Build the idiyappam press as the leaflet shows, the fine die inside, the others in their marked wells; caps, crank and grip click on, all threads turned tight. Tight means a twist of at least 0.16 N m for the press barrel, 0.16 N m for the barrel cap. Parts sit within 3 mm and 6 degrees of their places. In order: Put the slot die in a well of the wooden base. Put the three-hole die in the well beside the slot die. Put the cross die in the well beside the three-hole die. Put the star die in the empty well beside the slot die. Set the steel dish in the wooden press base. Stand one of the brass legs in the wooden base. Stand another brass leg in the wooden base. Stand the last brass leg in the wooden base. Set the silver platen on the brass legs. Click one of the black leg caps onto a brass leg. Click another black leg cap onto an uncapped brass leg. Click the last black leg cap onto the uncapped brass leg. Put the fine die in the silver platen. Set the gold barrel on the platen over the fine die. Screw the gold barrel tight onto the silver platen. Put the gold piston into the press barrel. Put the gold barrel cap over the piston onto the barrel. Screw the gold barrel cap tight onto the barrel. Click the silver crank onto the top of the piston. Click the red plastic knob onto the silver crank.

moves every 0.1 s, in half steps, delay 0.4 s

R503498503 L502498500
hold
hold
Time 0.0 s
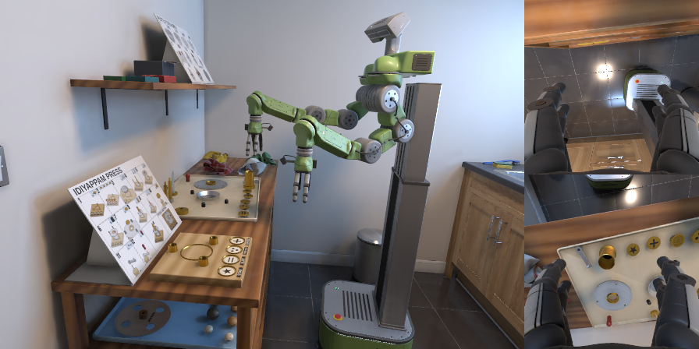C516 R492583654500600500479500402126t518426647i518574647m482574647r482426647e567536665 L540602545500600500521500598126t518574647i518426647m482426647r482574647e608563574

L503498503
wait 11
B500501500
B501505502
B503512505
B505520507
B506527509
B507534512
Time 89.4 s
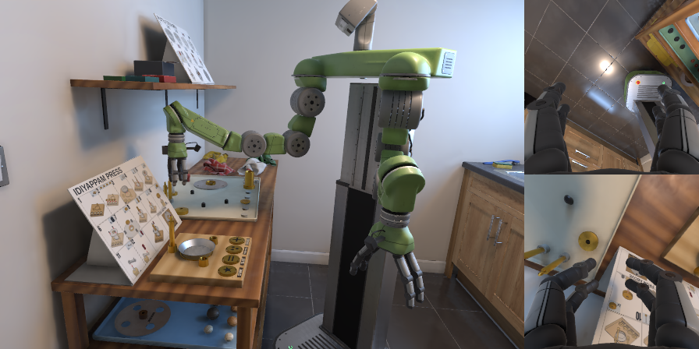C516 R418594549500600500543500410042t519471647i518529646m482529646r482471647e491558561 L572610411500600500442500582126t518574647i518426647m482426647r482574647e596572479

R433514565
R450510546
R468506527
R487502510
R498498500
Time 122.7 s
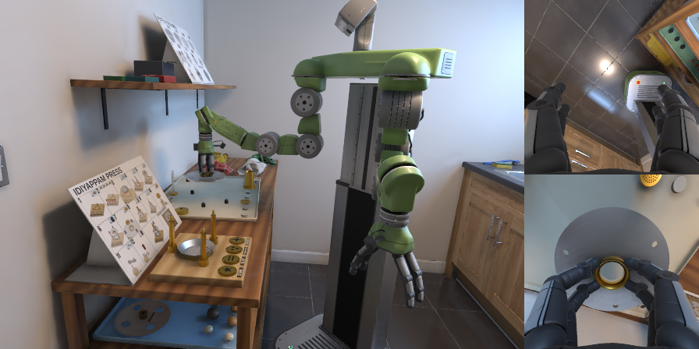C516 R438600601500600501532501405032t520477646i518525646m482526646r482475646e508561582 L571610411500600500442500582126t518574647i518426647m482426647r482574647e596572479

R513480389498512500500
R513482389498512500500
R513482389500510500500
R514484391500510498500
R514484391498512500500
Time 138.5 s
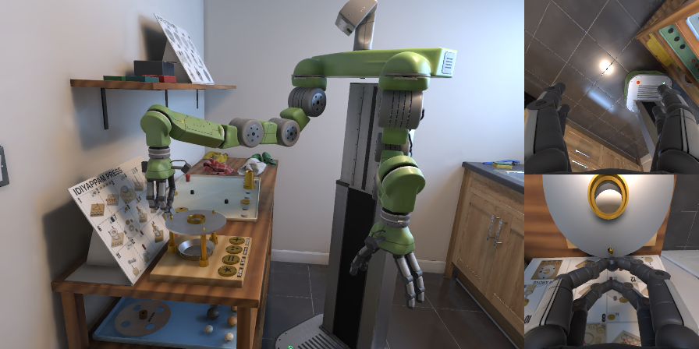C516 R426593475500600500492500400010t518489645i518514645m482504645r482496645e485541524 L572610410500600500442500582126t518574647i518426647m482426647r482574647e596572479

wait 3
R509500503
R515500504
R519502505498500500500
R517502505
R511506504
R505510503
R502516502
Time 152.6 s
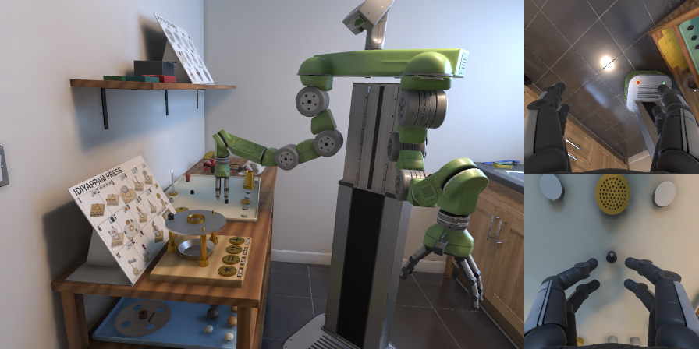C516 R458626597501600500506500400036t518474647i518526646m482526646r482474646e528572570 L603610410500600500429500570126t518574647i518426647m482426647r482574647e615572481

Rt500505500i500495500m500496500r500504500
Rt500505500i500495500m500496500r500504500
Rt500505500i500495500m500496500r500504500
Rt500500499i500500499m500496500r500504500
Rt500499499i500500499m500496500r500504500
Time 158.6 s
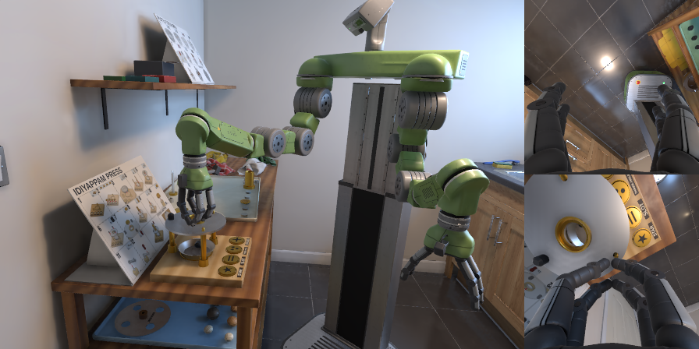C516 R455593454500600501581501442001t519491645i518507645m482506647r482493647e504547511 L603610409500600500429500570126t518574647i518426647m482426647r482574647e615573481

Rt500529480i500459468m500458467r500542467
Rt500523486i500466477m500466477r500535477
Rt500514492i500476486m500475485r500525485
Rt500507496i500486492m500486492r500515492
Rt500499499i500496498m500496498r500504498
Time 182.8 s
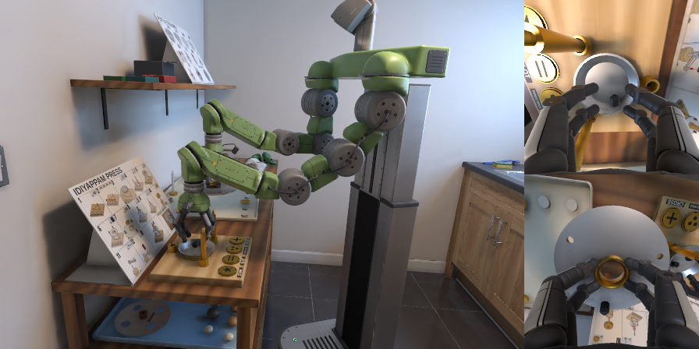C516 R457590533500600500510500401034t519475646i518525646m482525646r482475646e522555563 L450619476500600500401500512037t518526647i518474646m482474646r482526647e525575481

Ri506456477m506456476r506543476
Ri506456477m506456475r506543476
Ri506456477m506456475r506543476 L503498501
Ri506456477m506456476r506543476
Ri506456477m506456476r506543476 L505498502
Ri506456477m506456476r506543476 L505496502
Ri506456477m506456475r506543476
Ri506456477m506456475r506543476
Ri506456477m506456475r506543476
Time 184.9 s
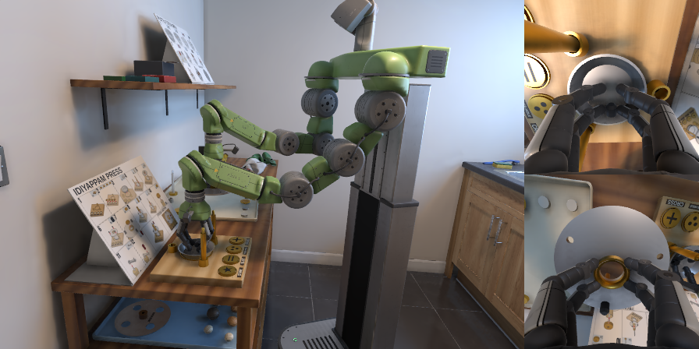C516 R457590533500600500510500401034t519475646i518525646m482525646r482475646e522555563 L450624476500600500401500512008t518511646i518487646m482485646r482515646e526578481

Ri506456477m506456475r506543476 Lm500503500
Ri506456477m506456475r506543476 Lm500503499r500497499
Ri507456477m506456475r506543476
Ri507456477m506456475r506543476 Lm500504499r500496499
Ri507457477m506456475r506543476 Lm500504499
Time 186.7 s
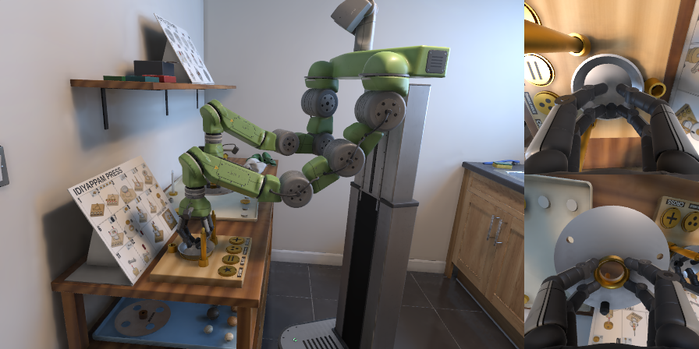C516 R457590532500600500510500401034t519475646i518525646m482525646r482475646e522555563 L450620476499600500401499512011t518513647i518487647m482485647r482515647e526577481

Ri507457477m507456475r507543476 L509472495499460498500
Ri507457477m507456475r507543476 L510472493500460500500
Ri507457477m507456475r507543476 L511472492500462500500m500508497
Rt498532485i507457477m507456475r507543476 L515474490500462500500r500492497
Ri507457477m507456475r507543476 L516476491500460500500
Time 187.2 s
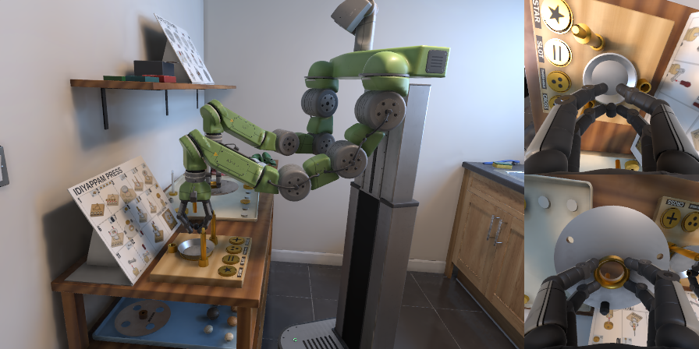C516 R457590533500600500510500401034t519475646i518525646m482525646r482475646e522555563 L451608476499600500401499486011t518513647i518487647m482485647r482515647e524572481

Ri507457477m507456475r507543476 L517478489500460500500m500509497
Ri507457477m507456475r507543476 L517478489502460499500
Ri507457477m507456475r507543476 L518478488502462499500r500491497
Ri507457477m507456475r507543476 L520480487500462500500
Ri507457477m507456475r507543476 L519480485500460500500
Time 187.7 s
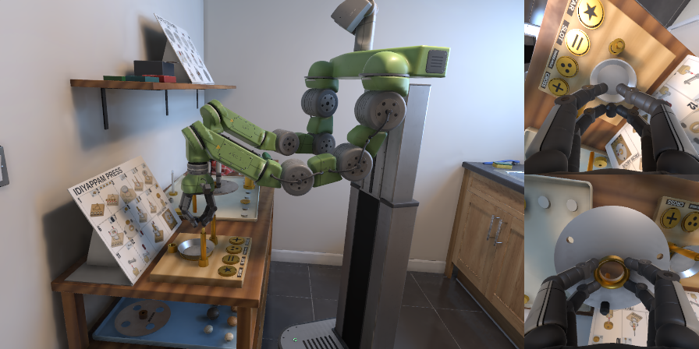C516 R457590533500600500510500401034t519475646i518525646m482526646r482475646e522555563 L453602473499600499412499452011t518513647i518487647m482485647r482514647e526567480

Ri507457477m507456475r507543476 L519480485500460500500m500510497
Ri507457477m507456475r507543476 L519482485499460498500m500510496
Ri507457477m507456475r507543476 L519486485499462498500
Ri507457477m507456475r507543476 L519486485500462500500m500510496
Ri507457477m507456475r507543476 L521488484500462500500r500490496
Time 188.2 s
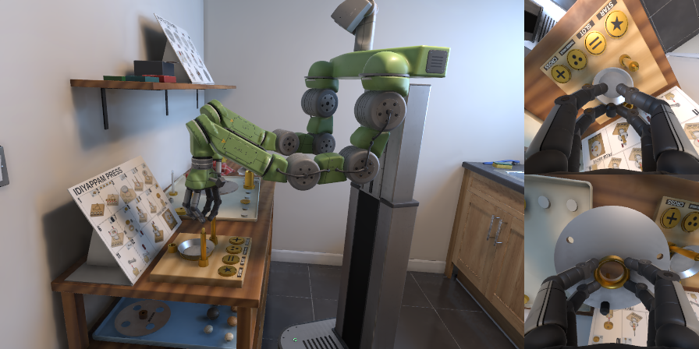C516 R457590533500600500510500401034t519475646i518525646m482526646r482475646e522555563 L457597470499600500435500424011t518513647i518487647m482485647r482514647e529563479

Ri507457477m507456475r507543476 L522490481500460500500m500510496
Ri507457477m507456475r507543476 L522490481500460500500
Ri507457477m507456475r507543476 L522492481500460500500
Ri507457477m507456475r507543476 L522492481500462500500r500489496
Ri507457477m507456475r507543476 L522494481500462500500m500511496
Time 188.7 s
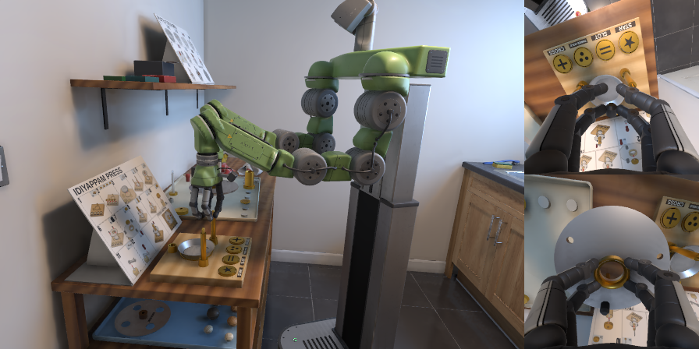C516 R457590532500600500510500401034t519475646i518525646m482526646r482475646e522555563 L462594466500600499465499406011t518513647i518487647m482486647r482515647e533558477

Ri507457477m507456475r507543476 L522494481500462500500
Ri507457477m507456475r507543476 L524496480500460500500
Ri507457477m507456475r507543476 L522494481500460500500
Ri507457477m507456475r507543476 L522496481500462500500
Ri507457477m507456475r507543476 L522496481500462500500
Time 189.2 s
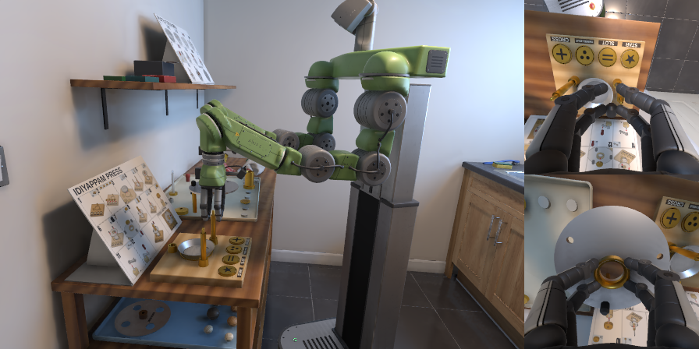C516 R457590532500600500510500401034t519475646i518525646m482526646r482475646e522555563 L467592460500600499501499400011t518513647i518487647m482486647r482514647e538556476

Ri507457477m507456475r507543476 L522496481500460500500r500488496
Ri507457477m507456475r507543476 L523496483500460500500m500512496
Ri507457477m507456475r507543476 L522496481500460500500
Ri507457477m507456475r507543476 L524496480500462500500m500512495r500488495
Ri507457477m507456475r507543476 L522496481500462500500
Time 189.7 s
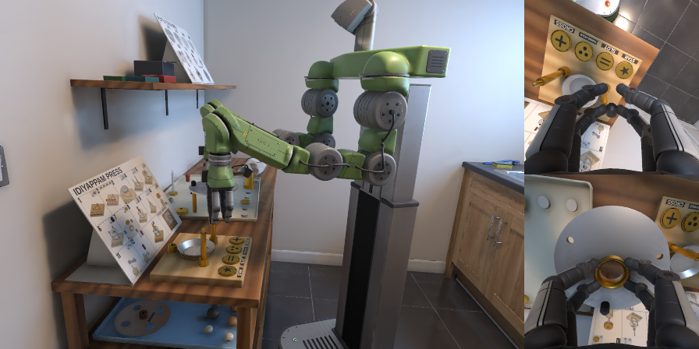C516 R457590532500600500510500401034t519475646i518525646m482526646r482475646e522555563 L472592455500600500536500407011t518513647i518487647m482486647r482514647e543554474

Ri507457477m507456475r507543476 L522498481500462500500e508502493
Ri507457477m507456475r507543476 L522498481500460500500e505508493
Ri507457477m507456475r507543476 L522498481500460500500e506508494
Ri507457477m507456475r507543476 L523498483500460500500m500513495r500487495e506506494
Ri507457477m507456475r507543476e497496499 L523500483500462500500e506508494
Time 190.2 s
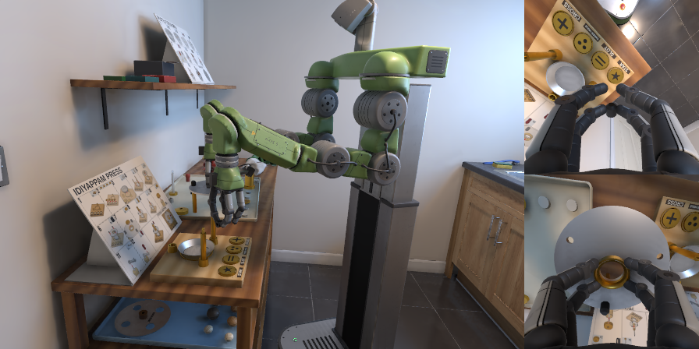C516 R457590532500600500510500401034t519475646i518525646m482526646r482475646e522555563 L476591451500600500564500423011t518513647i518487647m482486647r482514647e547552473

Ri507457477m507456475r507543476 L524498480500462500500e508502493
Ri507457477m507456475r507543476 L524498480500462500500
Ri507457477m507456475r507543476 L523500483500460500500
Ri507457477m507456475r507543476 L521504484500462500500
Ri507457477m507456475r507543476 L516502487500472500500
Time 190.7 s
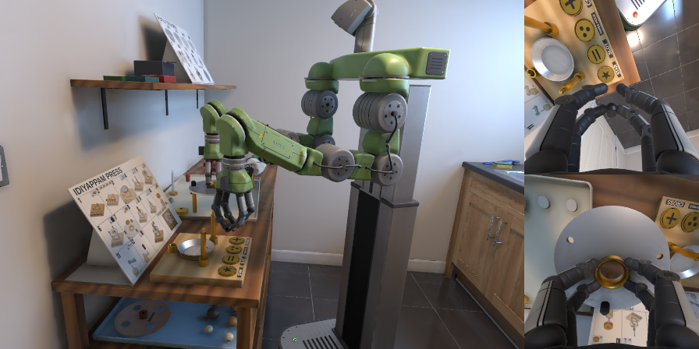C516 R457590532500600500510500401034t519475646i518525646m482526646r482475646e522555563 L482591445500600500588500453011t518513647i518487647m482486647r482514647e550554472

Ri507457477m507456475r507543476
Ri507457477m507456475r507543476
Ri507457477m507456475r507543476 Lm500514494
Ri507457477m507456475r507543476 Lr500486494
R502494495i507457477m507456475r507543476
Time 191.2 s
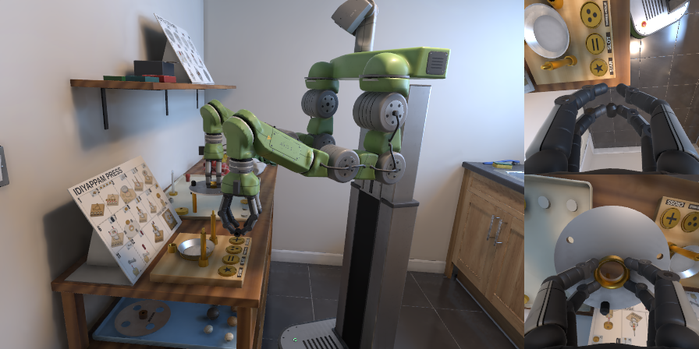C516 R457590532500600500510500401034t519475646i518525646m482526646r482475646e522555563 L486592441500600500598500482011t518513647i518487647m482486647r482514647e553554471

R501494481i507457477m507456475r507543476
R501494463i507457477m507456475r507543476e490490481 Le495506498
R498494446499500503500i507457477m507456475r507543476e487486475
R496494434i507456476m507456475r507543476e483484468
R496492425499498503500i507456476m507456475r507543476e480482463
R497494422i507456477m507456475r507543476e479480457 Lm500515494
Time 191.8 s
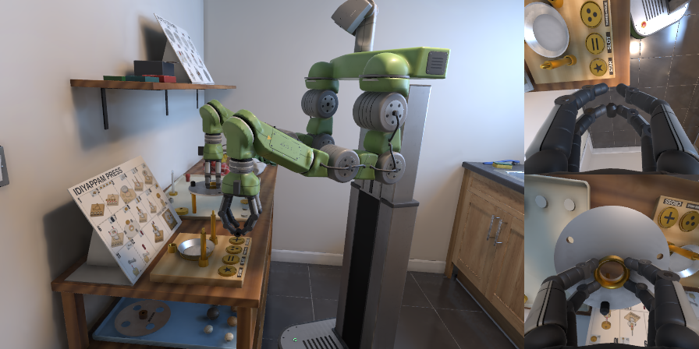C516 R456590530500600500510500401034t519475646i518525646m482526646r482475646e521555562 L486592441500600500598500482011t518513647i518487647m482486647r482514647e553554471

R497494422i507457477m507456475r507543476e479482457
R497494422499500503500i507457477m507456475r507543476
R497492422i507457477m507456475r507543476
R497492422498500505500i507456477m507456475r507543476 Lr500485494
R496492425i507456477m507456475r507543476
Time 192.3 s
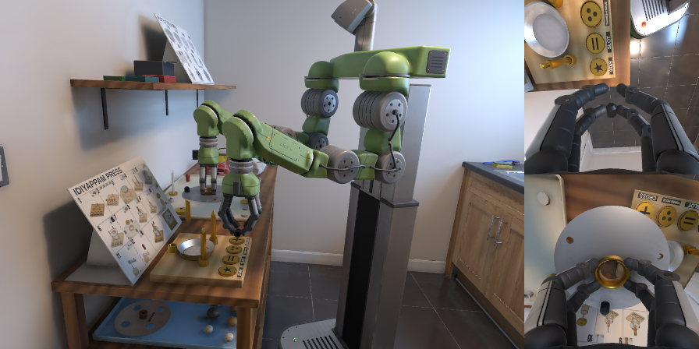C516 R455590511500600501511501401034t519475646i518525646m482526646r482475646e517551554 L486592441500600500598500482011t518513647i518487647m482486647r482514647e553555471

R496494425497498504500i507456477m507456475r507543476
R496496425i507457477m507456475r507543476
R498498428499498503500i507456477m507456475r507543476
R498498437i508457477m507456475r507543476
R499496455i508457477m507456475r507543476
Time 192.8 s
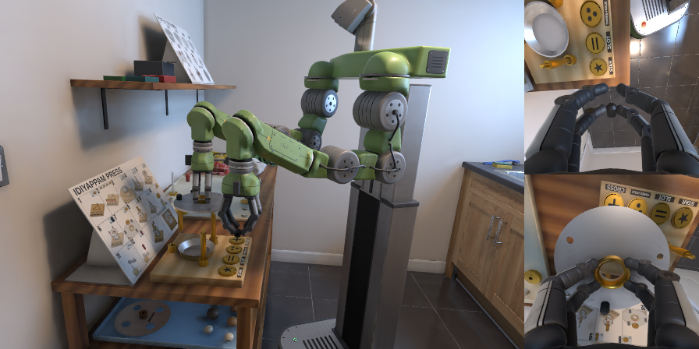C516 R453590491498600501511501401034t519475646i518525646m482526646r482475646e511548541 L486592441500600500598500482011t518513647i518487647m482486647r482514647e553555471

R499496473497500504500i508457477m507456475r507543476 Lm500516494
R501496488i508457477m507456475r507543476
R503494496i508457477m507456475r507543476
Ri508457477m507456475r507543476
Ri508457477m507456475r507543476
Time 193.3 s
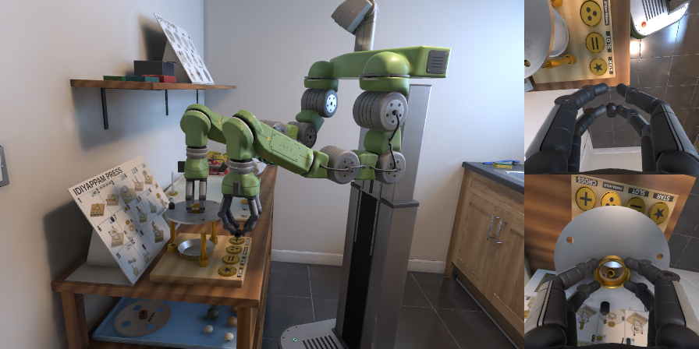C516 R452591474498600501512501401034t519475646i518525646m482526646r482475646e507543529 L486592440500600500598500482011t518513647i518487647m482486647r482514647e553555471

Ri508457477m507456475r507543476
Ri508457477m507456475r507543476 Lm500516493r500484493
Ri508457477m507456475r507543476
Ri508457477m507456475r507543476
Ri508457477m507456475r507543476
Ri508457477m507456475r507543476
Ri508457477m507456475r507543476
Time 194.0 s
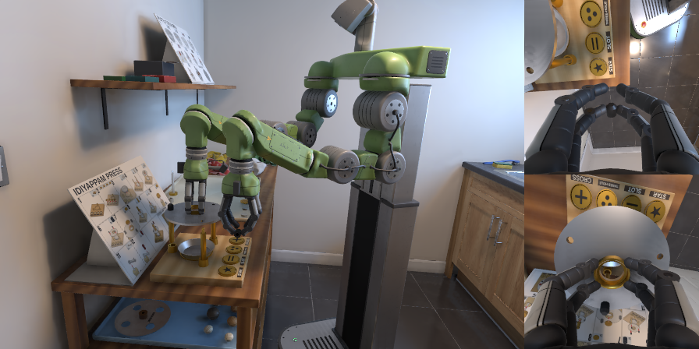C516 R451592473497600500512501401034t519475646i518525646m482526646r482475646e507543528 L486592441500600500598500482011t518513647i518487647m482486647r482514647e553555471

R503494505i508457477m507456475r507543476 Lm500517493
R504498507i508457477m507456475r507543476
R504500507500500500500i508457477m507456475r508543476
R503502505i508457477m507456475r508543476
R502502504i508457477m507456475r508543476
R502506504i508457477m507456475r508543476
R504506503i508457477m507456475r508543476
R504506503i508457477m507456475r508543476 Lr500483493
R504504503i508457477m507456475r508543476
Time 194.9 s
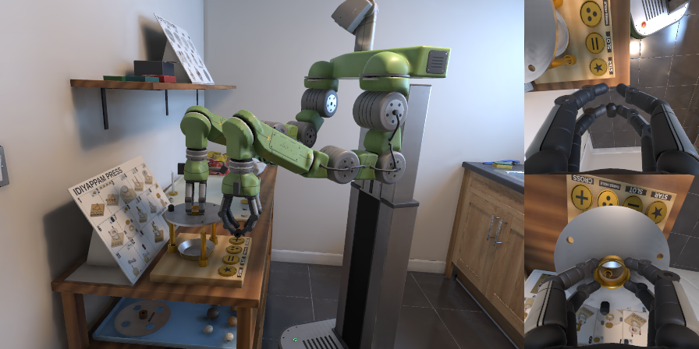C516 R452593474497600500512501401034t519475646i518525646m482526646r482475646e507544528 L486592441500600500598500482011t518513647i518487647m482486647r482514647e553555471

R502506504i508457477m507456475r508543476 Lm500517492
R502506504i508457477m508456475r508543476
R502506504i508457477m508456475r508543476
R502504504t498532484i508457477m508456475r508543476
R504504503i508457477m508456475r508543476
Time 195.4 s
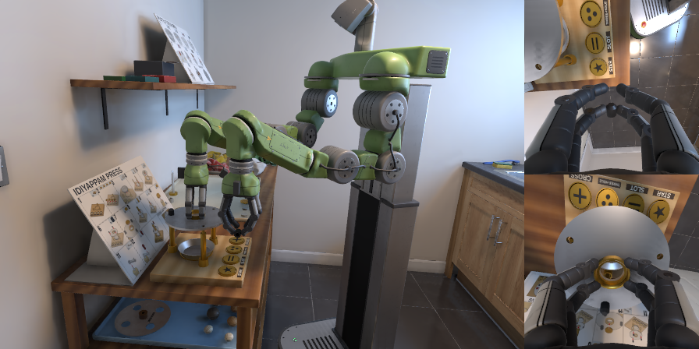C516 R452596473497600500512501401034t519475646i518525646m482526646r482475646e507546528 L486592441500600500598500482011t518513647i518487647m482486647r482514647e553555471

R504502503i508457477m508456475r508543476
Ri508457478m508456475r508543476 Lm500517493
R502496504i508457478m508456475r508543476
Ri508457478m508456475r508543476
Ri508457477m508456475r508543476
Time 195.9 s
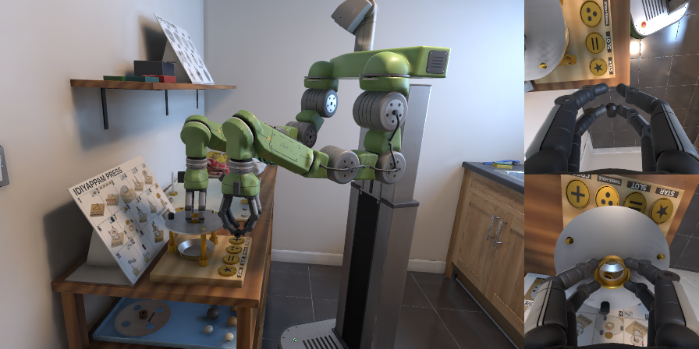C516 R452599473497600500512501401034t518475646i518525646m482526646r482475646e507548528 L486592441500600500598500482011t518513647i518487647m482486646r482514647e553555471

Ri508457477m508456475r508543476 Lm500518493
R502500504t499519493i503474491m503473490r503526490
R503498505t500502500i501497500m501497500r501503500 Lr500482492
R503496505t500499500i500501500m500501500r500499500 Lm500518492
R502496504t500499500i500501500m500501500r500499500
R503488505t500498499i500501499m500501499r500499499
R501474511500496500500t500498500i500501500m500501500r500499500
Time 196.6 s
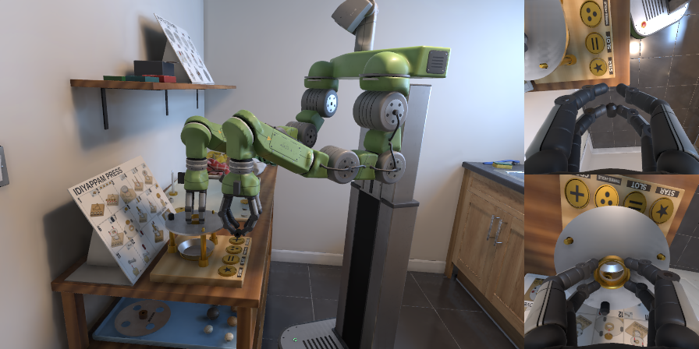C516 R451599473497600500512500401034t518475646i518525646m482526646r482475646e507548528 L486592441500600500598500482011t518513647i518487647m482486647r482514647e553555471

R497466529500490500500t500494500i500505500m500505500r500494500
R490472558500484500500
R482482585502478499500
R476490604502472499500
R475498614501468497500t500499501
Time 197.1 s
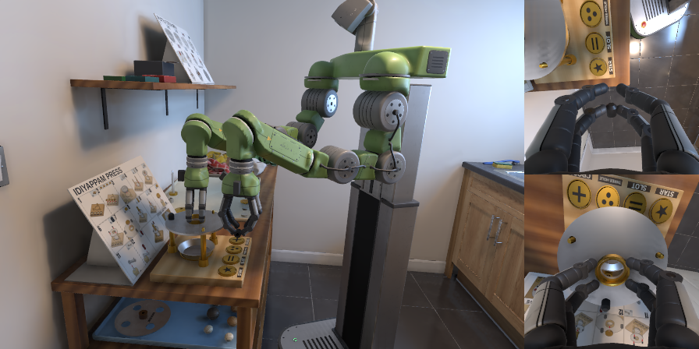C516 R451597474497600500513501401040t518472646i518528646m482529646r482472646e507547529 L486592441500600500598500482011t518513647i518487647m482486647r482514647e553555471

R476504615501468497500i500501500
R478510614502468499500
R476512615502468499500
R475514614502468499500
R477516613502470499500
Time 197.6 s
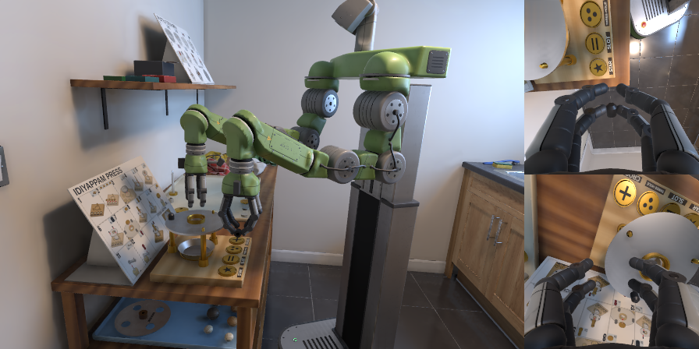C516 R446593495497600500534500406051t518466646i518533646m482533647r482467646e508549542 L486592441500600500598500482011t518513647i518487647m482486647r482514647e553555471

R477520613502470499500 Lm500519491
R476520611502468499500 Lr500481492
R476520611502468499500
R478520610502470499500
R478522610503470501500
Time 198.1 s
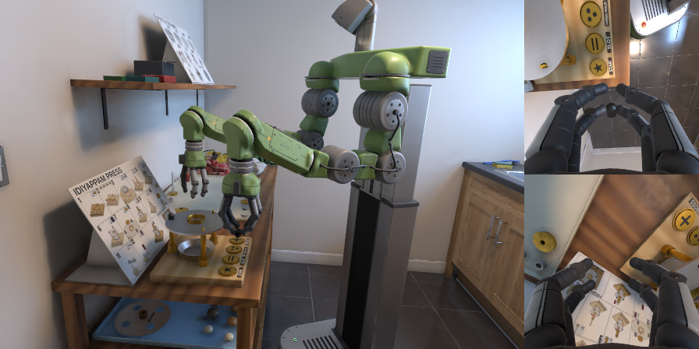C516 R440596522498600499557500418052t518466647i518534646m482534647r482466646e509552557 L486592441500600500598500482011t518513647i518487647m482486647r482514647e553555471

R478524610501468502500
R478524610501468502500
R478524610502468499500
R478526610502470499500e479490541
R477526608501470502500e479490541
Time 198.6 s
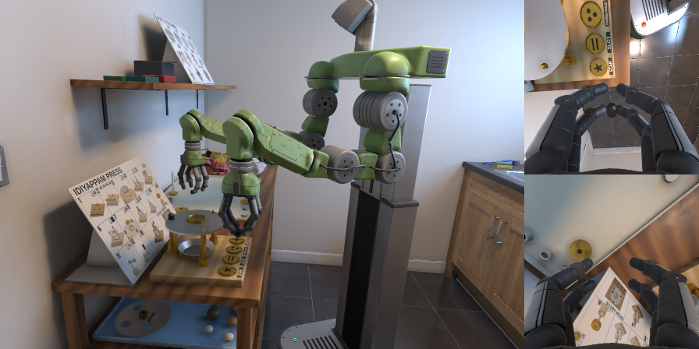C516 R434601551499600499577500437052t518466647i518534646m482534647r482466646e508554570 L486592441500600500598500482011t518513647i518487647m482486647r482514647e553555471

R478526607501468502500e475498543
R478528607503468501500e472506545
R478528607503470501500
R477528605501470502500
R478528603501470502500
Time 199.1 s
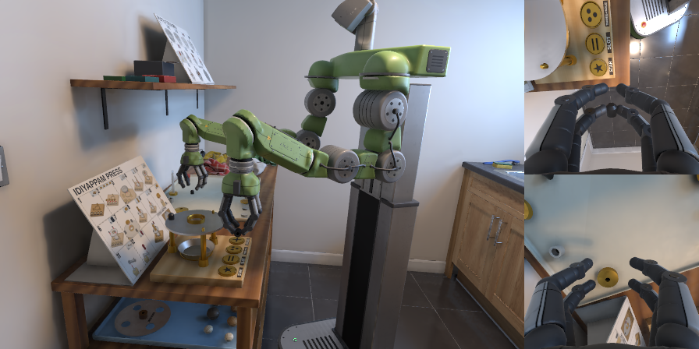C516 R427609582500600499593500464052t518466647i518534646m482534647r482466646e504553581 L486592441500600500598500482011t518513647i518487647m482486647r482514647e553554471

R482528596501472502500 Lr500480491
R484524579501476502500
R488518554501482502500
R496510530503490501500
hold
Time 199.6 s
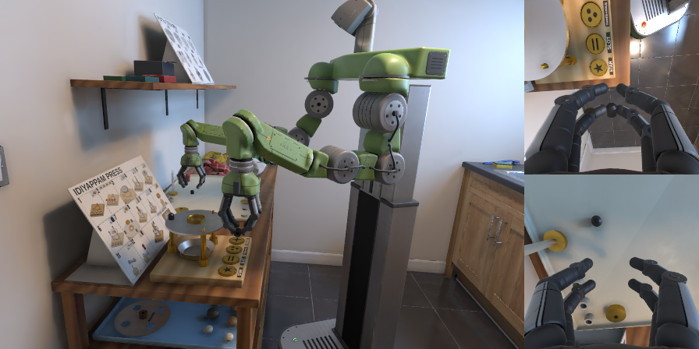C516 R420617610501600499600499491052t518466647i518534646m482534647r482466646e496552594 L486592441500600500598500482011t518513647i518487647m482486647r482514647e553555471

hold
R503498496501500502500
hold
hold
hold
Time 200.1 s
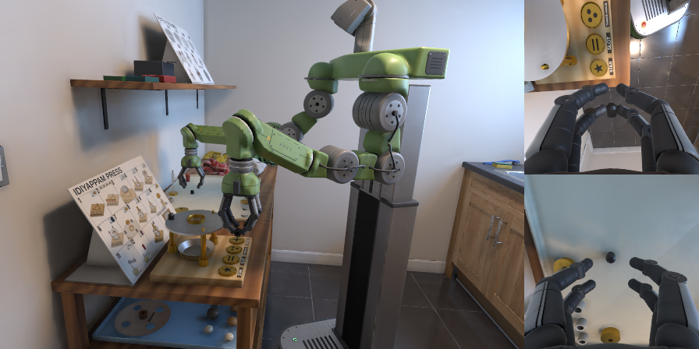C516 R417622624501600500600499505052t518466647i518534646m482534647r482466646e491549601 L486592441500600500598500482011t518513647i518487647m482486647r482514647e553555471

hold
R504496495
hold
R503498496
hold
Lr500479491
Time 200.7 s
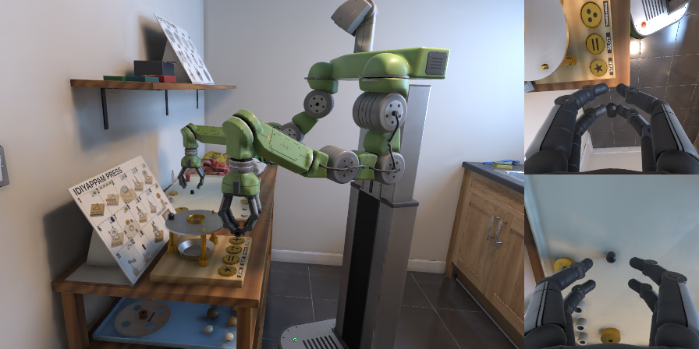C516 R417622623500600500600500505052t518466647i518534646m482534647r482466646e491550600 L486592441500600500598500482011t518513647i518487647m482486647r482514647e553555471

hold
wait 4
L488484499500488500500
L473470501500474500500
L454466502500466500500e453470489
L440476503500462500500
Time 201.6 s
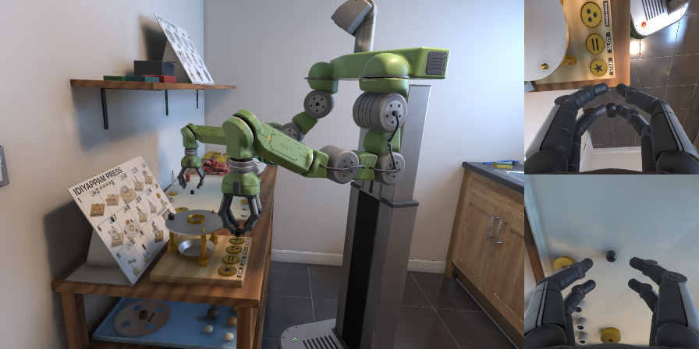C516 R417622623500600500600500505052t518466647i518534646m482534647r482466646e491550600 L486592441500600500598500482011t518513647i518487647m482486647r482514647e553555471

L431488503501462502500
L433500502499462503500
L446516502499466503500
L464524501499472503500m500520491
L482518501499482503500
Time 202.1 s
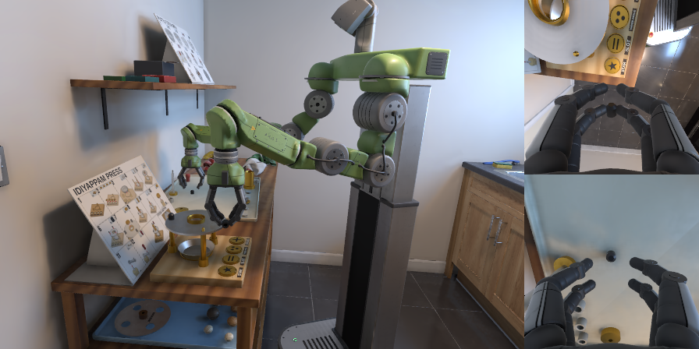C516 R417622623500600500600500505052t518466647i518534646m482534647r482466646e491550600 L475586442501600500600499508011t518513647i518487647m482486647r482514647e544549469

hold
hold
hold
hold
hold
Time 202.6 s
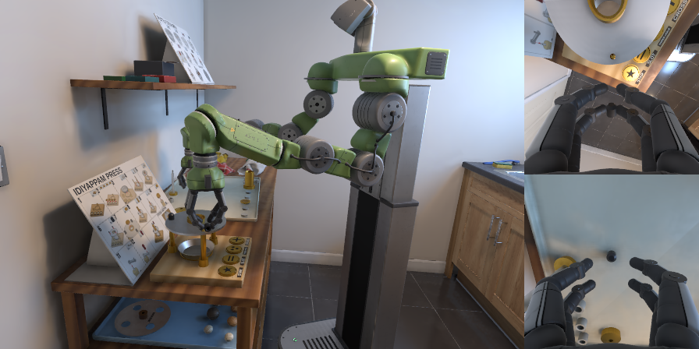C516 R417622623500600500600500505052t518466647i518534646m482534647r482466646e491550600 L464589442500600500595500531011t518513647i518487647m482486647r482514647e534547467

L504500498
L504500498
L504500498r500479490
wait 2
L503500501515500503500
L502500504530500509500
L502498504536500512500
L502498504536500512500
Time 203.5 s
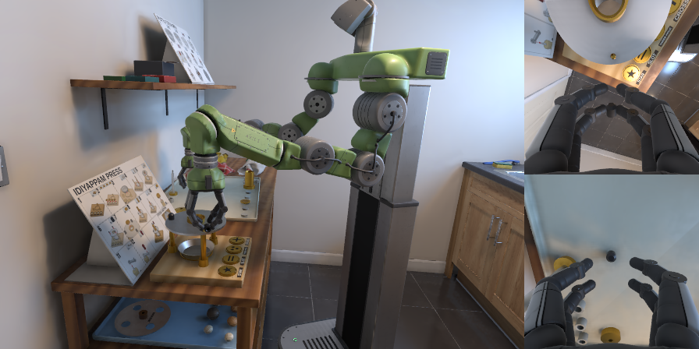C516 R417622623500600500600500505052t518466647i518534646m482534647r482466646e491550600 L464590442500600500595500531011t518513647i518487647m482486647r482514647e535548467

L501500506538500511500
L501500506538500511500
Re496496500 L501500506537500514500e503508471
L501500506536500512500
L501502506536500512500
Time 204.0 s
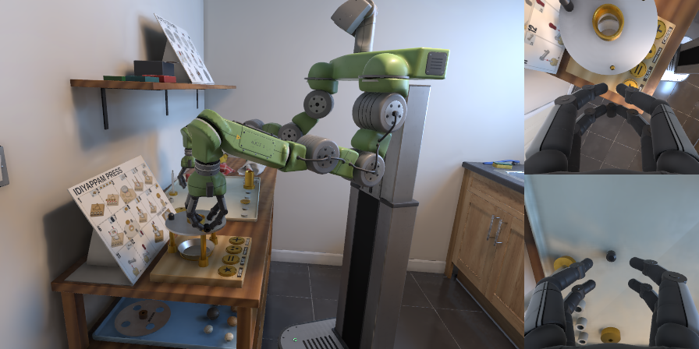C516 R417622623500600500600500505052t518466647i518534646m482534647r482466646e491550600 L463590444492596526595500531011t518513647i518487647m482486647r482514647e536546462

L501502506536500512500
L501502506536500512500
L501500506536500512500
L499502507538500511500
L500502509538500511500
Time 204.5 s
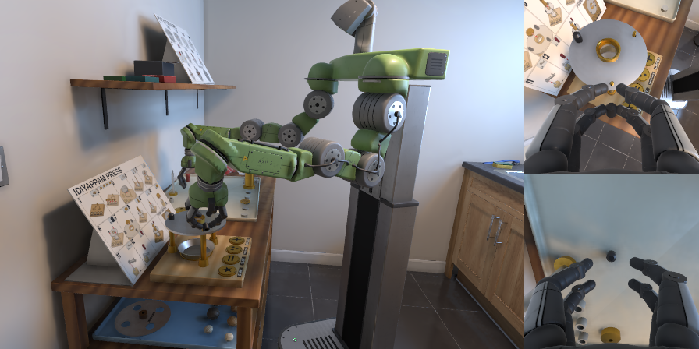C516 R417622623500600500600500505052t518466647i518534646m482534647r482466646e491550600 L462590447482581556595500531011t518513647i518487647m482486647r482514647e538547455

L500502509536500512500
L502502508536500512500
L502502508536500512500m500521490
L500502509536500512500r500478490
L500504509536500512500
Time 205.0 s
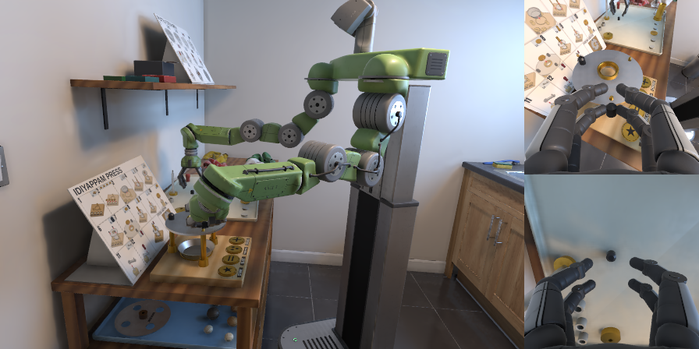C516 R417622623500600500600500505052t518466647i518534646m482534647r482466646e491550600 L462590450475556579595499531011t518513647i518487647m482486647r482514647e538548449

L500504509536498512500
L500502509536498512500
L501502511533500511500
L501500506520500507500
hold
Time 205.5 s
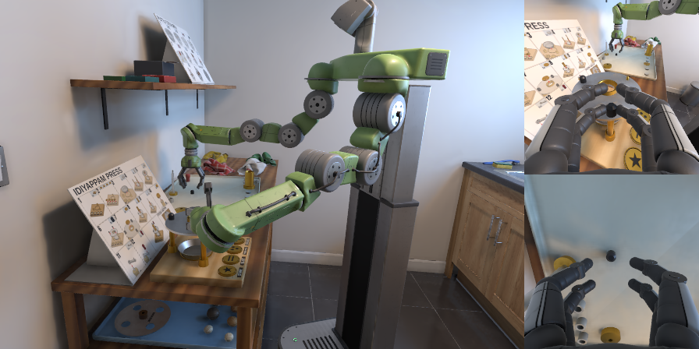C516 R417622623500600500600500505052t518466647i518534646m482534647r482466646e491550600 L461590452471525592595500530011t518513647i518487647m482486647r482514647e536553444

hold
L505498502500500500500
hold
hold
hold
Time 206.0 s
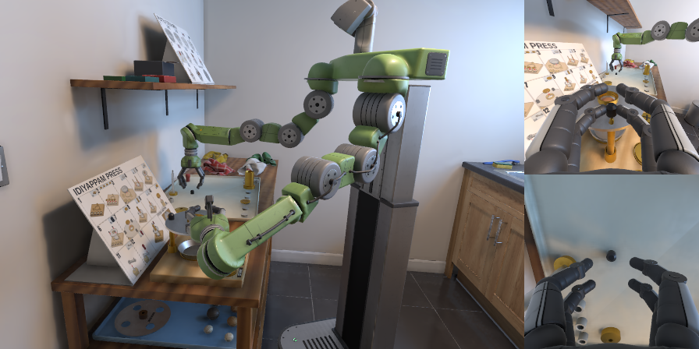C516 R417622623500600500600500505052t518466647i518534646m482534647r482466646e491550600 L460590454469505595595500531011t518513647i518487647m482486647r482514647e534557441

hold
L502498504
hold
L504498503
hold
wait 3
